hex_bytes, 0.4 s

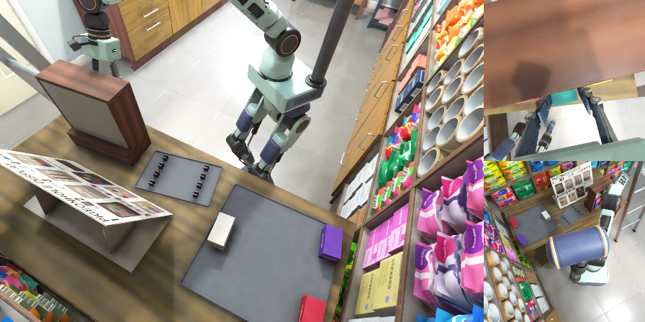R -429 607 703, -11 96 -28, -94 0 35, 62. Base. Camera 1656, 6 82 57, 100 -7 0

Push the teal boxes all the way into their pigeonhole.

6668008598118108038CB800800800
